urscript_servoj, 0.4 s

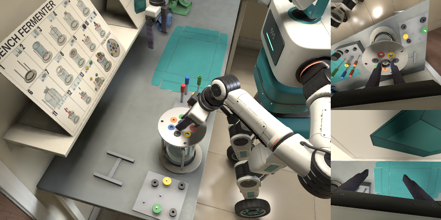R joints 103 37 -97 76 -80 94 -119, 551 -239 232, 0 0 -100, -39 -92 0, 128. L joints 111 70 -104 128 -94 67 31, 449 231 221, 39 -21 -90, 48 88 0, 33. Torso joints 385. Base. Camera 501 791 973, 1 -63 -77, -100 -2 0
servoj([1.8017, 0.6440, -1.6872, 1.3214, -1.3965, 1.6356, -2.0685]) # right
rq_move(0) # right
servoj([1.9376, 1.2202, -1.8177, 2.2289, -1.6403, 1.1747, 0.5364]) # left
rq_move(190) # left
set_torso([0.385])
set_base([0.000, 0.000, 0.0000])

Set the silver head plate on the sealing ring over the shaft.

servoj([1.8023, 0.6481, -1.6870, 1.3281, -1.3968, 1.6346, -2.0659]) # right
servoj([1.9149, 1.2407, -1.8230, 2.2401, -1.6608, 1.1451, 0.5146]) # left
rq_move(217) # left
set_base([0.000, 0.000, 0.0004])
